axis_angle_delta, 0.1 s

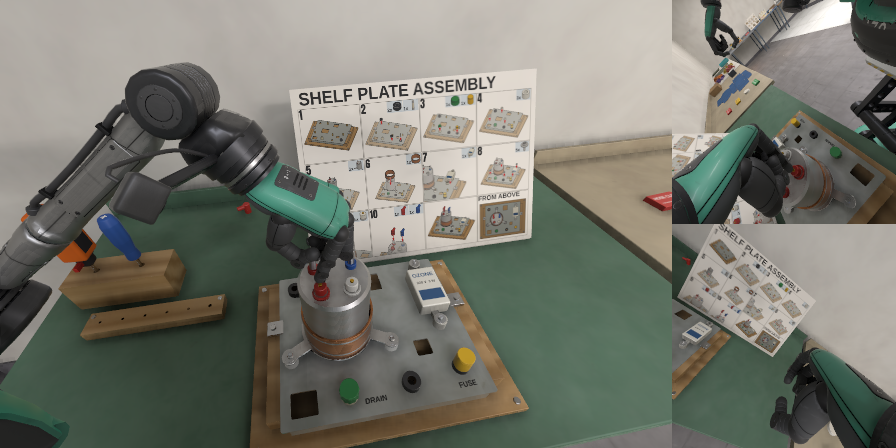R 427 -332 337, 0 0 -100, 94 34 1, 10, tips 18 29 107, 17 65 108, 6 44 74, -10 40 66, -22 39 59. L 343 113 225, -1 0 -100, -17 98 0, 0, tips 21 -44 80, 17 -48 125, 6 -43 74, -10 -40 66, -22 -39 60. Base. Head 16 34. Camera 144 25 493, 71 23 -66, 27 -96 -4

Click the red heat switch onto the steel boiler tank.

right position: 0.0 0.0 0.0; gripper: 1.1; thumb: 0.0 0.0 0.0; index: 0.0 -0.1 0.0; middle: 0.0 0.0 0.0; ring: 0.0 0.0 0.0; little: 0.1 0.1 -0.1
left position: 0.1 0.0 -0.9; thumb: 0.0 0.0 0.0; index: 0.0 0.0 0.0; middle: 0.0 0.0 0.1; ring: 0.0 0.0 0.0; little: 0.0 0.0 0.0
base: 0.0 0.0 0.0
head: 0.1 0.0
